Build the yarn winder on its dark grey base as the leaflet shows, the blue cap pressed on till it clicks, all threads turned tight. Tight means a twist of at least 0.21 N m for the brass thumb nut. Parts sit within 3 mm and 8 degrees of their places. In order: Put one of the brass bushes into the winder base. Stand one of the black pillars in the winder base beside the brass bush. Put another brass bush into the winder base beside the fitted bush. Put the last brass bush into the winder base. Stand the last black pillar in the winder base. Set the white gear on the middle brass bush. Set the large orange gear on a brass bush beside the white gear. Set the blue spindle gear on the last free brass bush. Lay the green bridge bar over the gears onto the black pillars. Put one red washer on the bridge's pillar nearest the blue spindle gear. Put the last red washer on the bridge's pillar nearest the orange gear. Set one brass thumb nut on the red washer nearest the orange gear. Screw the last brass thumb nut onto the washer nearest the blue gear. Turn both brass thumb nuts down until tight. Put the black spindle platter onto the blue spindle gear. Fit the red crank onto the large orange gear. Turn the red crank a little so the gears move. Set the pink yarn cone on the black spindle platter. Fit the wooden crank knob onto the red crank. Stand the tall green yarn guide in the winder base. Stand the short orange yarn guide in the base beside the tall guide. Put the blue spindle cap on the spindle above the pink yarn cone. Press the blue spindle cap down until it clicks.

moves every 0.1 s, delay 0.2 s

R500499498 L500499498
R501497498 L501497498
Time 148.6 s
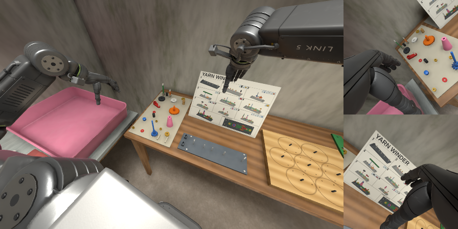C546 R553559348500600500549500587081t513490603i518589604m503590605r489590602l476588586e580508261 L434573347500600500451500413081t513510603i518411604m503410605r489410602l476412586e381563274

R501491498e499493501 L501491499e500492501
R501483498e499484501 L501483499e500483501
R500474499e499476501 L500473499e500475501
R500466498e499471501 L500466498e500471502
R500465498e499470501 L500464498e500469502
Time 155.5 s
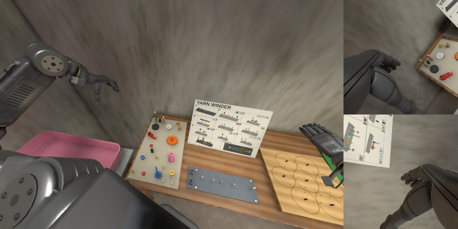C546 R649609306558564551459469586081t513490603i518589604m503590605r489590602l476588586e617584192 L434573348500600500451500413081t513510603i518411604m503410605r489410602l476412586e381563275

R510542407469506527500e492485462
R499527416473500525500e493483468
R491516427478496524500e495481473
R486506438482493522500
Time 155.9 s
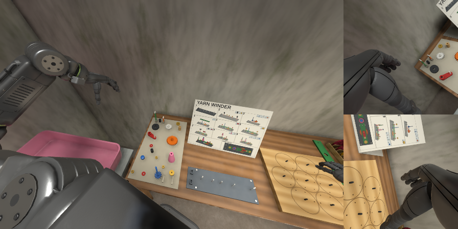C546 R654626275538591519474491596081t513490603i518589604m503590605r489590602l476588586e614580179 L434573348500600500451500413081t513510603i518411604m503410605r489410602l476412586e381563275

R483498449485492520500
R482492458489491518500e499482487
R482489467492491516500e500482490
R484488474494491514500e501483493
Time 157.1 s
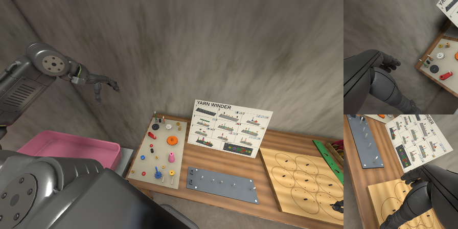C546 R643623249500600500457500590081t513490603i518589604m503590605r489590602l476588586e613569171 L434573348500600500451500413081t513510603i518411604m503410605r489410602l476412586e381563275

hold
hold
R499499498
hold
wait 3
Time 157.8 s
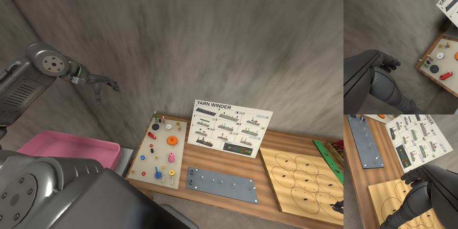C546 R643623249500600500457500590081t513490603i518589604m503590605r489590602l476588586e613570170 L434573348500600500451500413081t513510603i518411604m503410605r489410602l476412586e381563275

hold
Lr500504501
Li501500500m501500500r500524499l501513505
Li502500500r501550481l504539502
Lm502500500r502549459l506553481
Lr502529457l505539461
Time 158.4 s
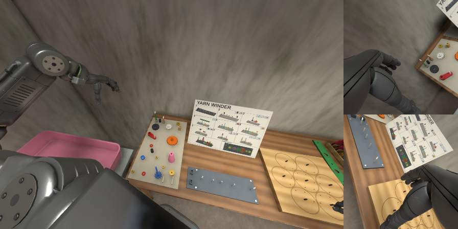C546 R643623249500600500457500590081t513490603i518589604m503590605r489590602l476588586e613570170 L434573348500600500451500413081t513510603i519411604m504410605r489438600l478429591e381563275

Lr501507472l502515466
Ll500500481
Ll500500496
L501503498t500496501i500507501m500504500l500500497
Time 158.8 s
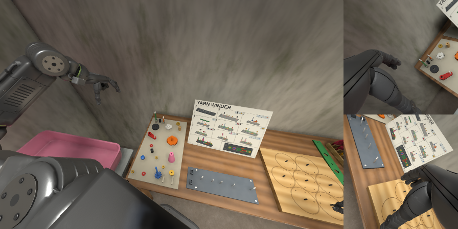C546 R643623249500600500457500590081t513490603i518589604m503590605r489590602l476588586e613570170 L434573348500600500451500413081t513511603i520411604m505410605r491466556l482467553e381563275

L506512495500501500500t500490501i500513501m500510500e500507497
L512523492500502500500t500489501i500514501m500512500e502514497
L519533489500503500500t500487500i500511500m500512500e502520495
L523541487500504500500t500488500i500511500m500512500e502523492
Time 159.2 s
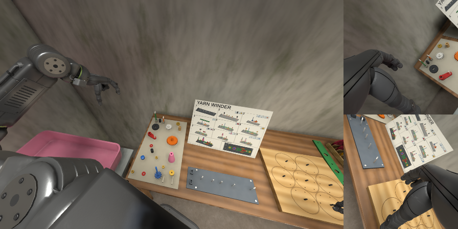C546 R643623249500600500457500590081t513490603i518589604m503590605r489590602l476588586e613570170 L435576347500600500450500413068t513502605i520423606m505419605r491466556l482467550e381564275

L526547486500505500500t500488500i500511500m500512500e503523492
L527550485500505500500t500487500i500511500m500512500e503523491
L528551484500505499500t500489500i500505500m500511500e505523492
L529551484500505499500t500495500i500505500m500505500e505523493
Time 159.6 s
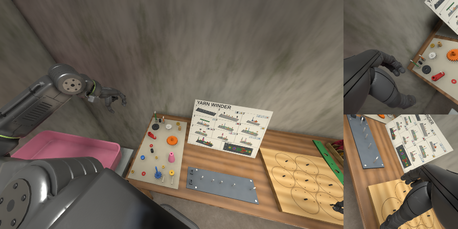C546 R643623249500600500457500590081t513490603i518589604m503590605r489590602l476588586e613570170 L443590343499600500447500416039t513487605i520437606m505434605r491466556l482467550e382571272

L529552484500505499500t500497500m500504500e506523494
L528552484500505500500i500503499e507523496
L528552484500505500500t501489497i500507498m500507498r500500498l501500499e507524496
L528552484501505500500t500499500i500501500m500501500r501500500l501500500e507520499
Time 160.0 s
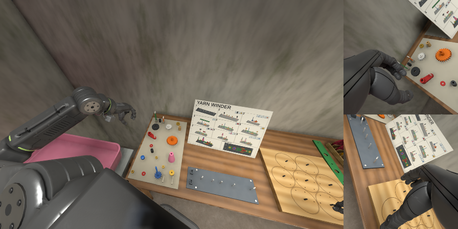C546 R643623249500600500457500590081t513490603i518589604m503590605r489590602l476588586e613570170 L452606338500600500442500418027t513481605i520442605m505441605r491466556l482467550e384578271

L528552484500505499500t500501500i500498500r500500501e506515501
L527553485500505499500i500497501r500500501
L526553485500505499500
L526554485500505500500
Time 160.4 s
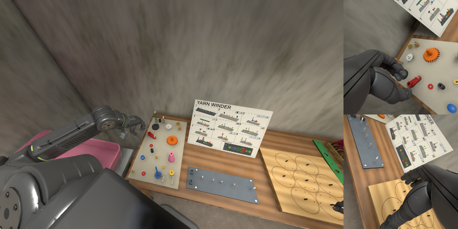C546 R643623249500600500457500590081t513490603i518589604m503590605r489590602l476588586e613570170 L460622334500600500438500421024t513479604i520442605m505442605r492466556l482467550e386584271

L526554485500506500500
L525554486500506500500
L523555486500506499500
L521555488
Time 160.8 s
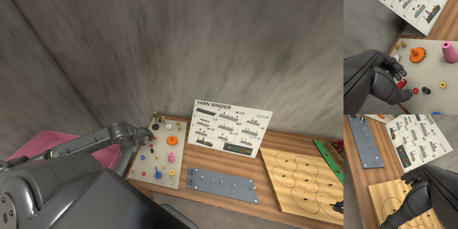C546 R643623249500600500457500590081t513490603i518589604m503590605r489590602l476588586e613570170 L469639330500600500434500425025t513480604i520442605m505442605r492466556l482467550e389589274

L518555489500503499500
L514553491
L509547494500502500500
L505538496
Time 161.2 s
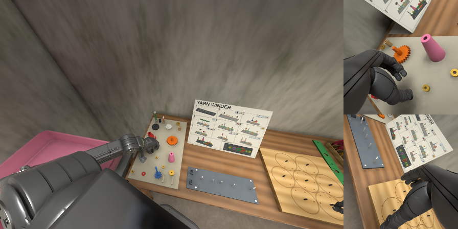C546 R643623249500600500457500590081t513490603i518589604m503590605r489590602l476588586e613570170 L475657326500600500431500428025t513480604i520442605m505442605r492466556l482467550e395600272

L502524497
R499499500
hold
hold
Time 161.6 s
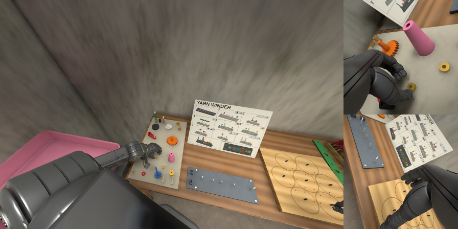C546 R643623249500600500457500590081t513490603i518589604m503590605r489590602l476588586e613570170 L476666325500600500430500429025t513480604i520442605m505442605r492466556l482467550e399604270

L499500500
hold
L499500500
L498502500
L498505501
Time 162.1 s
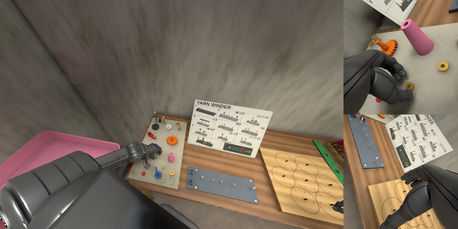C546 R643623249500600500457500590081t513490603i518589604m503590605r489590602l476588586e613570170 L476667325500600500430500429025t513480604i520442605m505442605r492466556l482467550e399605270

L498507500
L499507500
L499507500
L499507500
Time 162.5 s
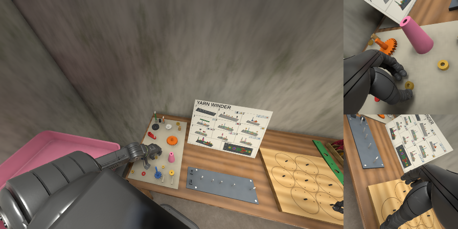C546 R643623249500600500457500590081t513490603i518589604m503590605r489590602l476588586e613570170 L476668326500600500430500429025t513480604i520442605m505442605r492466556l482467550e399605270

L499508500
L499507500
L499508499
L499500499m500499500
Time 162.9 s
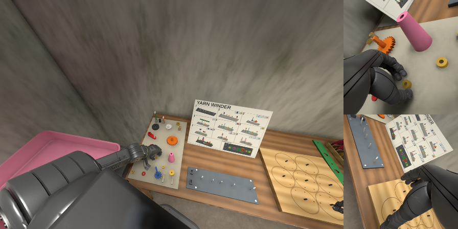C546 R643623249500600500457500590081t513490603i518589604m503590605r489590602l476588586e613570171 L476670326500600500430500429025t513480604i520443605m505443605r492466556l482467550e400606269

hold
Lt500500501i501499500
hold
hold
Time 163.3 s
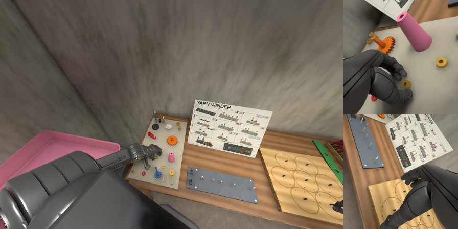C546 R643623249500600500457500590081t513490603i518589604m503590605r489590602l476588586e613570170 L476670326500600500430500429025t513480604i520442605m505442605r492466556l482467550e400606269

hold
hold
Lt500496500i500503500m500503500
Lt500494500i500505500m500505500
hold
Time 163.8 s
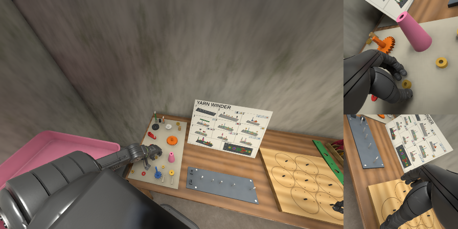C546 R643623249500600500457500590081t513490603i518589604m503590605r489590602l476588586e613570171 L476670326500600500430500429024t513479605i520442605m505442605r492466556l482467550e400606269

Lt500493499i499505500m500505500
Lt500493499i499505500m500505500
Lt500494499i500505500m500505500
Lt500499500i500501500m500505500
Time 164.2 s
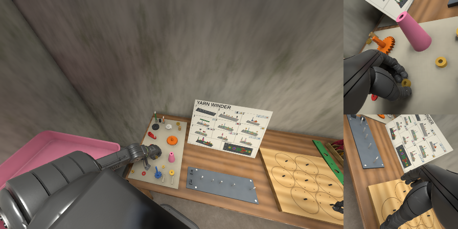C546 R643623249500600500457500590081t513490603i518589604m503590605r489590602l476588586e613570171 L476670326500600500430500429013t513473605i520448605m505449605r492466556l482467550e400606269

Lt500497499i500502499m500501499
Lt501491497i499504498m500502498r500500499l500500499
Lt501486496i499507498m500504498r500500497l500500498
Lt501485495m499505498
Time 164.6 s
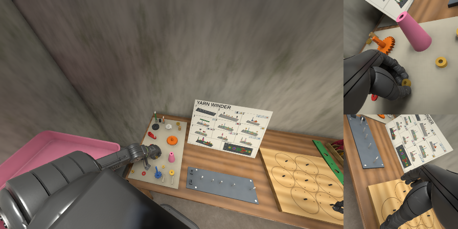C546 R643623249500600500457500590081t513490603i518589604m503590605r489590602l476588586e613570171 L476670326500600500430500429011t513473605i520449605m505451605r492466556l482467550e400606269

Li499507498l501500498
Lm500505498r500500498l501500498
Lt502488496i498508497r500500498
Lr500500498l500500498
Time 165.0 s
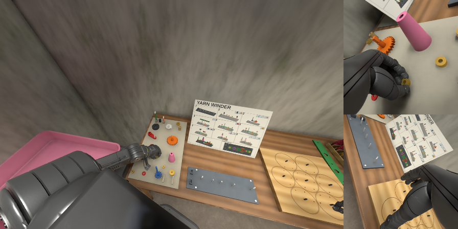C546 R643623249500600500457500590081t513490603i518589604m503590605r489590602l476588586e613570171 L476670326500600500430500429008t512471604i521449605m505451605r492466553l483467547e400606269

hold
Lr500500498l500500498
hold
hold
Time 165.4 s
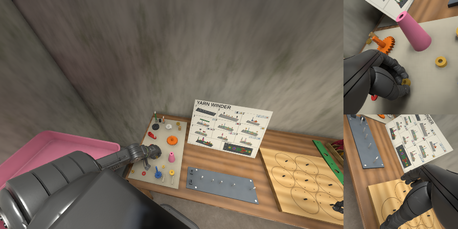C546 R643623249500600500457500590081t513490603i518589604m503590605r489590602l476588586e613570171 L476670326500600500430500429008t512471604i520449605m505451605r492467550l482467545e400606269

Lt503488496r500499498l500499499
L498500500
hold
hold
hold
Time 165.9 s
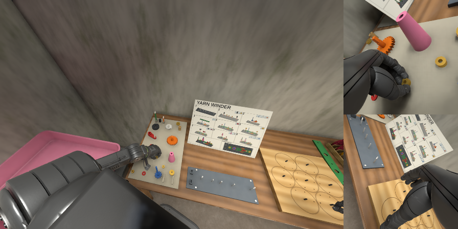C546 R643623249500600500457500590081t513490603i518589604m503590605r489590602l476588586e613570171 L476670326500600500430500429008t513471604i520449605m505452605r492466548l482466544e400606269

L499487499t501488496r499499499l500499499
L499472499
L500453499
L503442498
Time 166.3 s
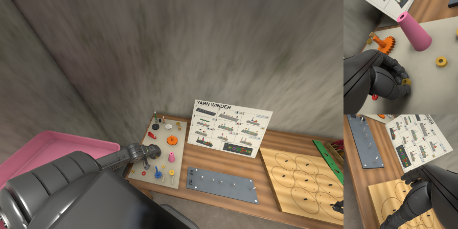C546 R643623249500600500457500590081t513490603i518589604m503590605r489590602l476588586e613570170 L476667326500600500430500429008t513471604i520449605m505452605r491465547l482465543e399604270

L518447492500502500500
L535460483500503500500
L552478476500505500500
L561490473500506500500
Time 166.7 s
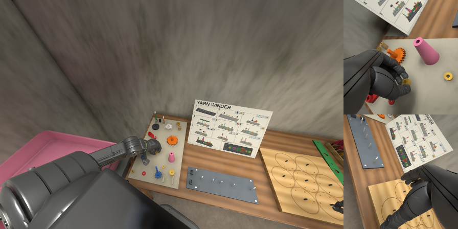C546 R643623249500600500457500590081t513490603i518589604m503590605r489590602l476588586e613570170 L480652324500600500429500429008t513471604i520449605m505452605r491465547l482465543e397602273

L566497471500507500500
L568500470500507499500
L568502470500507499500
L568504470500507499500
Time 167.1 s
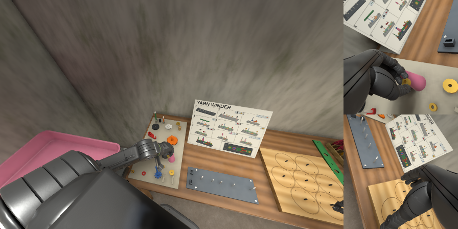C546 R643623249500600500457500590081t513490603i518589604m503590605r489590602l476588586e612570170 L499650315499600500425499434008t513471604i520449605m505452605r491465547l482465543e412615274

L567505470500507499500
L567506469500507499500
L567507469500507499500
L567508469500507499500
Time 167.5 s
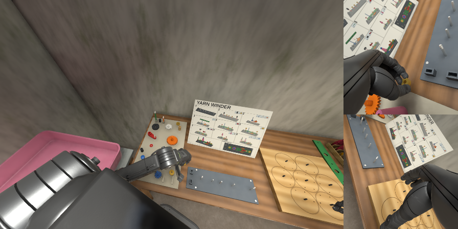C546 R643623249500600500457500590081t513490603i518589604m503590605r489590602l476588586e612570170 L521651306499600500420500440008t513471604i520449605m505452605r491465547l482465543e431625273

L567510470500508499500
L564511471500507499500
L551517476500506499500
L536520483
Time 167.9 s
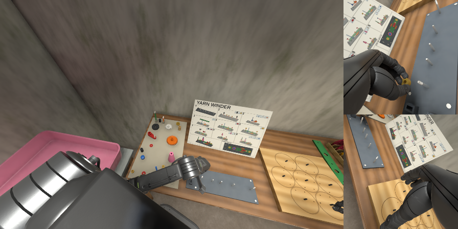C546 R642623249500600500457500590081t513490603i518589604m503590605r489590602l476588586e612570170 L542655297500600500416500446008t513471604i520449605m505452605r491465547l482465543e450630271

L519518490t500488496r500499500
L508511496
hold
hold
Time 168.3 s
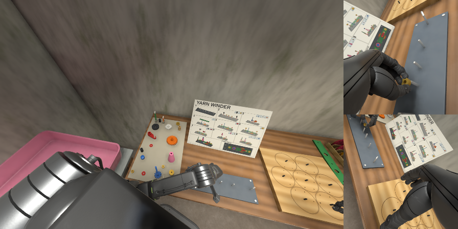C546 R642623249500600500457500590081t513490603i518589604m503590605r489590602l476588586e612570170 L551660293500600500414500449008t513471604i520449605m506452605r491464547l482465543e457630270

Lt500492498i499507498m500502499
hold
hold
L500501499t501491497
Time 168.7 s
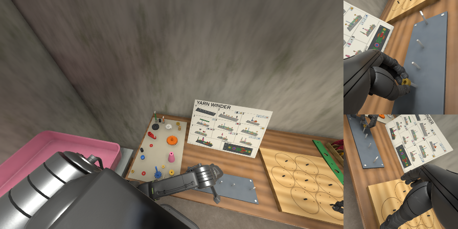C546 R642623249500600500457500590081t513490603i518589604m503590605r489590602l476588586e612570170 L551660293500600500414500449009t512472604i521449605m506451605r491464547l482465543e458630269

L500503500
L501505500
L500506500
L500506499
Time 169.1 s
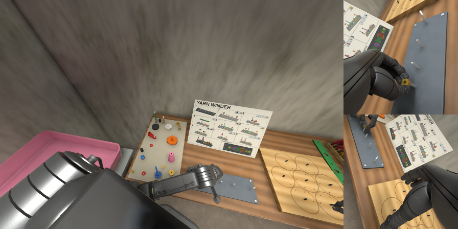C546 R642623249500600500457500590081t513490603i518589604m503590605r489590602l476588586e612570170 L552661293500600500414500449009t512471604i521449605m506451605r491464547l482465543e458630269

L499507499
L499507499t503491498
L498507500
L498507500
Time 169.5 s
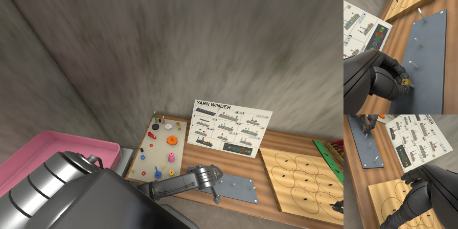C546 R642623249500600500457500590081t513490603i518589604m503590605r489590602l476588586e612570170 L552663293500600500414500449009t512471604i521449605m506451605r491464547l482465543e458630269

L499507500
L499507500
L499506499
L499506499
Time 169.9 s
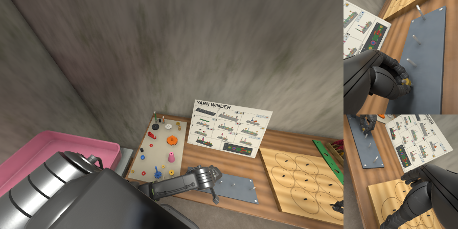C546 R642623249500600500457500590081t513490603i518589604m503590605r489590602l476588586e612570170 L552666293500600500414500449009t513472605i521449606m506451605r491464547l482465543e457630269

L499507499t501490496i498507497m500503498
L499507500
L499507500i498508497
L499506500
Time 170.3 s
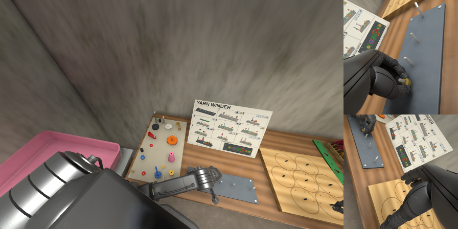C546 R642623249500600500457500590081t513490603i518589604m503590605r489590602l476588586e612570170 L552668293500600500414500449009t513471604i520449605m506451605r491464547l482465543e457630268

L498506499
hold
L498503500t502489497m499504499
hold
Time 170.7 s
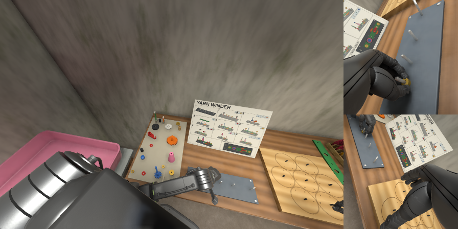C546 R642623249500600500457500590081t513490603i518589604m503590605r489590602l476588586e612570170 L552670293500600500414501449009t513471604i520449605m506451604r491464547l482465543e457630268

Lt502488496i498509497
Lm500504498
hold
L499500500
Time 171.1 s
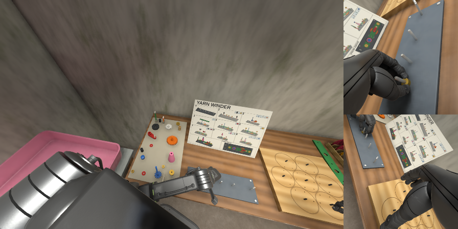C546 R642623249500600500457500590081t513490603i518589604m503590605r489590602l476588586e612570171 L552670293501600500414501449008t513471604i520449605m505452605r491464547l482465543e457630269

hold
hold
hold
hold
hold
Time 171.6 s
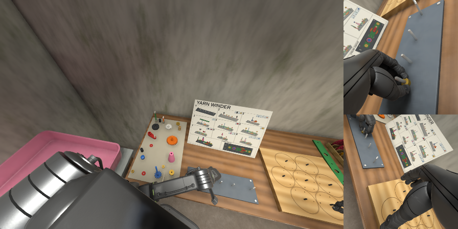C546 R642623249500600500457500590081t513490603i518589604m503590605r489590602l476588586e612570171 L552670293500600500414500449008t513471604i520449605m505452604r491464547l482465543e457630268

Lt501493498i499506498m500502499
Lt500499500i500501500m500501500
Lt500501500i500499500m500499500
Lt500502500i500498500m500498500
Lt500502500i500498500m500498500
Lt500503500i500497500m500497500
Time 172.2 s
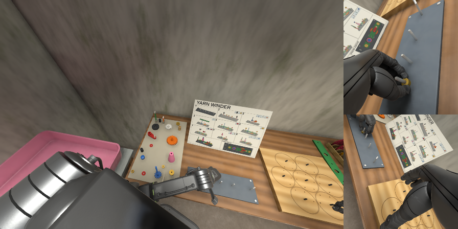C546 R642623249500600500457500590081t513490603i518589604m503590605r489590602l476588586e612570171 L552670293500600500414500449011t513473604i520448605m505451605r491464547l482465543e457630268

Lt500506500i500494500m500493500r500500501l500501502
Lt500508500i500493500r500503503l500501503
Lt500508500r500502505l501502503
Li499496500r500501503l501501504
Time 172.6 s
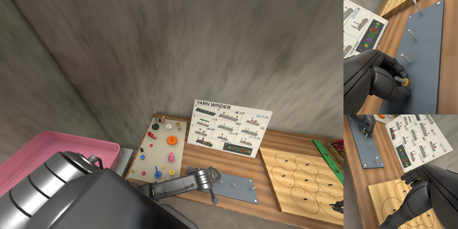C546 R642623249500600500457500590081t513490603i518589604m503590605r489590602l476588586e612570171 L552670293500600500414500449019t513476604i520444605m505446605r491464548l482466544e457630268

L499495499t500504500r500500502l500500503
L499482499t500501500r500500504l500500504
L495469502500501500500t500499500i501500500r500499503l500500501
L485457507500502500500i501501500m500499500r500500502l500500501
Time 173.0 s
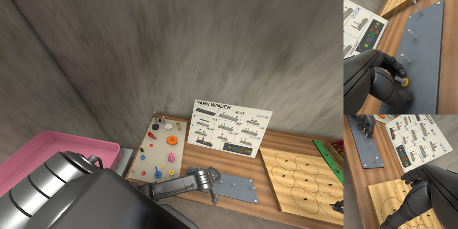C546 R642623249500600500457500590081t513490603i518589604m503590605r489590602l476588586e612570170 L552669293500600500414500449029t513482604i519439605m505443605r491466552l482467548e457630268

L471455514500503500500m500498500r500500501l501500501e478495527
L456461522500504500500e462492536
L445469528500505500500e450487538
L438477531500505501500
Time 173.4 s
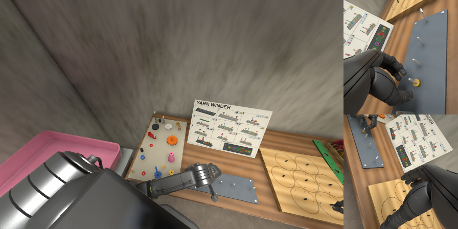C546 R642623249500600500457500590081t513490603i518589604m503590605r489590602l476588586e612570171 L547657295500600500413501450028t513481604i520440605m505442605r492466555l482467550e452629274

L435480531500506501500
L434483532500506501500
L434485532500506500500
L433487533500506500500
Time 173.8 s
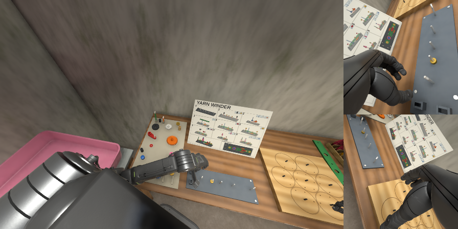C546 R642623249500600500457500590081t513490603i518589604m503590605r489590602l476588586e612570170 L529650304500600500411500455028t513481604i520440605m505441605r492466555l482467550e433624283

L433489533500506500500
L433493533500506500500
L433496533500506501500
L433500533500506501500
